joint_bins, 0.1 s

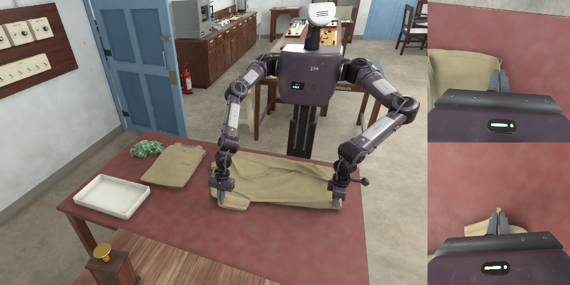R joints 83 15 -125 36 -47 17 -56, 700 -246 62, 25 0 -97, 0 -100 0, 4. L joints 75 39 -98 77 -70 -8 40, 521 230 49, 0 0 -100, 100 3 0, 2. Torso joints 801. Base. Camera 1441 124 932, -74 -38 -55, -41 91 -7

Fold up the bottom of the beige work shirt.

136 139 132 149 124 120 131 0 128 129 129 131 127 127 129 1 128 128 128 128
